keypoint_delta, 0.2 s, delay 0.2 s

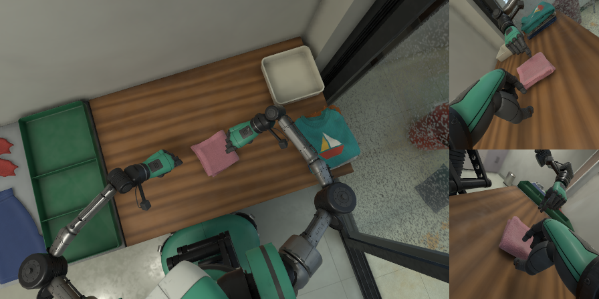R 41 1113 192, -24 96 -15, -84 -28 -46, 25, tips 15 19 124, 15 75 125, 6 44 74, -10 41 66, -22 39 60. L -180 1083 118, 19 98 10, -83 21 -51, 17, tips 15 -24 124, 15 -70 125, 6 -43 74, -10 -40 66, -21 -39 60. Base. Camera 1164, 0 99 17, 100 0 0

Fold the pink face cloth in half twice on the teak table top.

R491519500498499499506502503t500499500i500500500m500500500r500500500l500500500 L500500500504499502496501498t500501500i500501500m500500500l500500500 B500500500
